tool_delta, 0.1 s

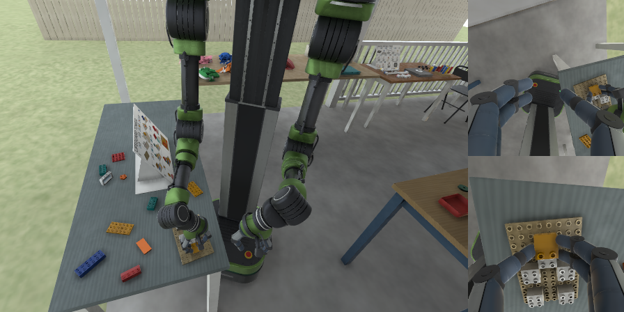R -82 832 436, -3 100 -3, -90 -4 -43, 26, tips 0 -21 144, 12 21 146, -12 21 147. L 103 658 344, 0 100 0, -100 0 6, 37, tips 0 28 145, 12 -27 147, -12 -27 147. Base. Camera 879, 5 65 76, 100 -8 0

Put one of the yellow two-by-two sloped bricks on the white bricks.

R499499510500500499485t500519493i500483494m500481493 L500500500500500500499t500500501i500500500m500500500 B500500500
